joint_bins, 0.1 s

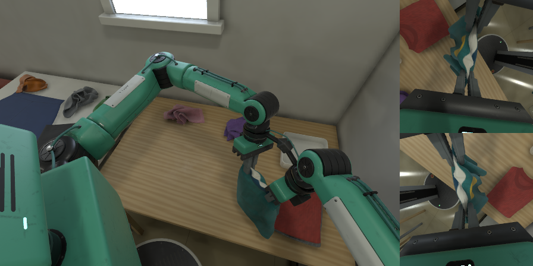R joints 105 30 -98 103 116 -78 -20, 520 -44 298, -17 22 -96, 98 1 -17, 7. L joints 96 32 -86 104 110 -87 -16, 518 57 301, -17 -21 -96, -98 -1 18, 7. Torso joints 626. Base. Camera 258 -172 871, 27 58 -77, 88 -47 -5

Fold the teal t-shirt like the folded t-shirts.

128 128 128 128 128 128 128 15 128 128 128 128 128 128 128 15 128 128 128 128
